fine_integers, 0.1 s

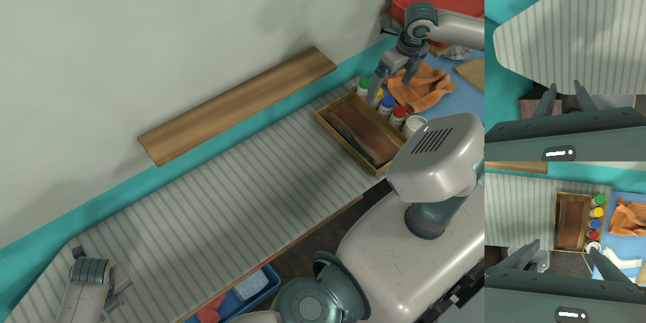R 445 -450 281, 6 -1 -100, -9 -100 0, 128. L 429 491 132, 11 1 -99, 11 -99 0, 45. Base. Camera -56 485 1312, 44 -36 -82, -61 -79 2
44461,-45007,28137,31338,-1338,970,12800,42858,49074,13197,-31285,-1724,-1657,4516,0,0,0

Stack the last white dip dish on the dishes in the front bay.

44538,-44678,28252,31393,-1288,929,12800,42854,49066,13198,-31281,-1722,-1660,4516,2,6,6
